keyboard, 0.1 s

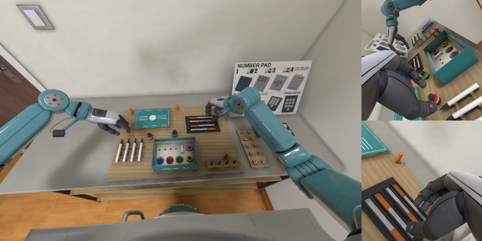R 152 481 409, -11 99 -3, -31 0 95, 30, tips 15 24 125, 24 69 125, 7 69 125. L -243 439 289, 20 98 3, -97 20 -13, 17, tips 15 -25 125, 15 -70 125, 6 -43 74. Base. Camera 1391, 0 78 62, 100 0 0

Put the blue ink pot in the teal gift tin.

R> d12 w20 e2 x1
